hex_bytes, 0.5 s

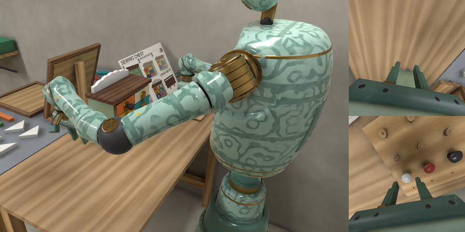R 105 650 1293, 8 99 -7, 65 0 76, 45. L -303 572 822, 12 97 23, -90 0 45, 35. Base. Camera 716, 2 49 87, 100 -5 0

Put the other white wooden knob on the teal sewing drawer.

8127FE9298037FD81D980800800800800800800AD9800800800
